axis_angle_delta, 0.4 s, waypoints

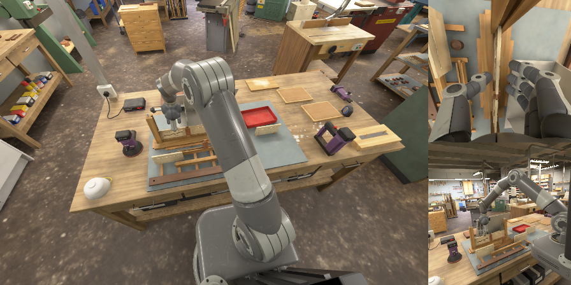R 685 249 162, 11 9 -99, 99 1 12, 30, tips 0 -28 176, 30 27 178, 0 26 178, -30 26 178. Base. Head -11 53. Camera 13 143 847, 59 -11 -80, -19 -98 0

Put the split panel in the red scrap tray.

position: -0.1 -0.1 -5.0; rotation: -0.41 0.90 -0.13 0.1; gripper: 3.1; thumb: 0.0 -0.1 0.0; index: 0.0 0.0 0.0; middle: 0.0 0.1 0.0; ring: 0.0 0.0 0.0
base: 0.0 0.0 0.0
